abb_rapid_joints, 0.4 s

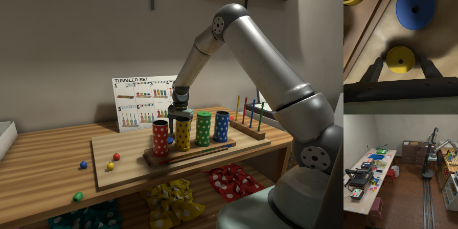R joints -13 40 -11 95 9 46 47, 592 57 39, 0 0 -100, 74 67 0, 75. Torso joints 468. Base. Camera -148 447 419, 86 -40 -33, -42 -91 1
MoveAbsJ [-13.4,40.0,-10.5,94.8,9.5,46.0,46.7], vmax, fine, tool0;
g_MoveTo 75.0;
Set_torso [468.0];
Set_base [0.0,0.0,0.0];

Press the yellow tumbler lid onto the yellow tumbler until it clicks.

MoveAbsJ [-13.3,40.0,-10.4,94.9,9.4,45.9,46.3], vmax, fine, tool0;
g_MoveTo 35.0;
Set_base [0.0,0.1,0.0];
